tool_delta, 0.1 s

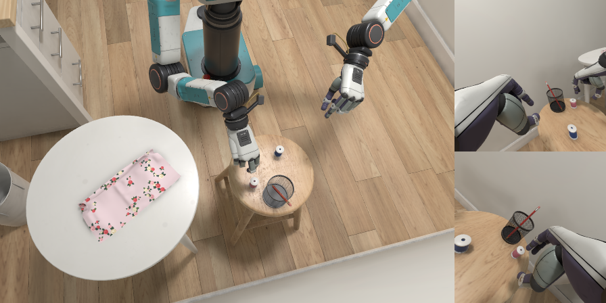R 89 836 334, 2 100 -7, 37 -7 -92, 48, tips 15 16 122, 24 79 123, 6 79 123, -9 31 78, -19 32 70. L 310 719 442, -40 85 -34, -6 35 94, 5, tips 15 -31 122, 16 -64 123, 7 -36 87, -8 -32 79, -18 -32 70. Camera 1387, 3 92 40, 100 -3 0

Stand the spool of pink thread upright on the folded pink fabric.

R494510500501502517501t500500500i500500500m500500500r500500499l500500500 L500500500t500501500i500500500m500500500r500500500l500500501
